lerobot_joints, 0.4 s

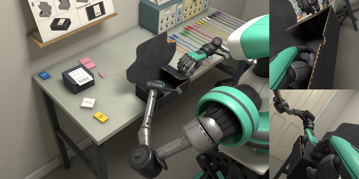R joints 18 43 -13 112 113 -64 -62, 421 -95 930, 4 64 -76, 12 75 64, 32, tips 16 24 124, 21 70 125, 4 72 125, -13 75 121, -27 77 109. L joints 41 50 -47 122 57 -59 1, 444 72 856, 7 -7 -100, -58 81 -10, 0, tips 33 -78 95, 28 -107 122, 5 -40 64, -10 -38 59, -22 -37 55. Torso joints 230. Base. Camera -211 848 1862, 53 -50 -68, -69 -73 0
{"right_j1.pos": 18.1, "right_j2.pos": 43.5, "right_j3.pos": -13.4, "right_j4.pos": 111.7, "right_j5.pos": 113.5, "right_j6.pos": -64.5, "right_j7.pos": -62.2, "right_grip.pos": 33, "right_thumb_x.pos": 15.6, "right_thumb_y.pos": 24.4, "right_thumb_z.pos": 123.9, "right_index_x.pos": 21.0, "right_index_y.pos": 69.7, "right_index_z.pos": 125.0, "right_middle_x.pos": 4.1, "right_middle_y.pos": 72.4, "right_middle_z.pos": 124.9, "right_ring_x.pos": -12.5, "right_ring_y.pos": 74.7, "right_ring_z.pos": 121.4, "right_little_x.pos": -27.2, "right_little_y.pos": 76.6, "right_little_z.pos": 109.3, "left_j1.pos": 41.4, "left_j2.pos": 50.2, "left_j3.pos": -47.1, "left_j4.pos": 122.1, "left_j5.pos": 57.3, "left_j6.pos": -59.2, "left_j7.pos": 1.1, "left_grip.pos": 0, "left_thumb_x.pos": 33.2, "left_thumb_y.pos": -77.9, "left_thumb_z.pos": 94.9, "left_index_x.pos": 28.0, "left_index_y.pos": -106.7, "left_index_z.pos": 122.2, "left_middle_x.pos": 5.1, "left_middle_y.pos": -40.3, "left_middle_z.pos": 64.3, "left_ring_x.pos": -9.9, "left_ring_y.pos": -37.9, "left_ring_z.pos": 58.6, "left_little_x.pos": -22.3, "left_little_y.pos": -37.1, "left_little_z.pos": 54.7, "t1.pos": 230.1, "forward.pos": 0.0, "left.pos": 0.0, "turn_left.pos": 0.0}

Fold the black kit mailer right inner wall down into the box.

{"right_j1.pos": 33.7, "right_j2.pos": 44.2, "right_j3.pos": -26.2, "right_j4.pos": 110.3, "right_j5.pos": 101.2, "right_j6.pos": -71.7, "right_j7.pos": -52.3, "right_grip.pos": 42, "right_thumb_x.pos": 15.3, "right_thumb_y.pos": 19.6, "right_thumb_z.pos": 124.5, "right_index_x.pos": 21.0, "right_index_y.pos": 74.7, "right_index_z.pos": 125.9, "right_middle_x.pos": 4.1, "right_middle_y.pos": 75.2, "right_middle_z.pos": 125.8, "right_ring_x.pos": -12.6, "right_ring_y.pos": 74.5, "right_ring_z.pos": 121.4, "right_little_x.pos": -27.1, "right_little_y.pos": 76.4, "right_little_z.pos": 109.3, "left_j1.pos": 42.3, "left_j2.pos": 49.1, "left_j3.pos": -48.7, "left_j4.pos": 120.7, "left_j5.pos": 56.8, "left_j6.pos": -62.0, "left_j7.pos": 0.8, "left_grip.pos": 0, "left_thumb_x.pos": 33.1, "left_thumb_y.pos": -78.3, "left_thumb_z.pos": 95.2, "left_index_x.pos": 27.5, "left_index_y.pos": -88.0, "left_index_z.pos": 126.1, "left_middle_x.pos": 5.1, "left_middle_y.pos": -40.0, "left_middle_z.pos": 65.1, "left_ring_x.pos": -9.8, "left_ring_y.pos": -37.2, "left_ring_z.pos": 59.0, "left_little_x.pos": -21.9, "left_little_y.pos": -37.1, "left_little_z.pos": 55.5, "t1.pos": 229.4, "forward.pos": 0.1, "left.pos": 0.1, "turn_left.pos": 0.0}
